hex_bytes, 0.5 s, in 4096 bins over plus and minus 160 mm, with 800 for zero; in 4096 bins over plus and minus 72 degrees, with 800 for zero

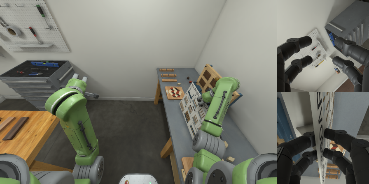R 463 550 433, 9 95 30, -100 9 0, 0, tips 19 -5 146, 18 7 146, -18 5 145, -18 -7 146. L -305 317 373, -42 40 82, -39 74 -55, 34, tips 18 25 146, 18 -25 146, -18 -25 147, -18 25 147. Base. Head 0 45. Camera 837, 0 71 71, 100 0 0

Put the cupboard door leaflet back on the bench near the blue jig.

8316F189977D805822FFF8008008008008008008008008008008008007FC803800800800800BA5800800800800800800800800800800800800800800800800800
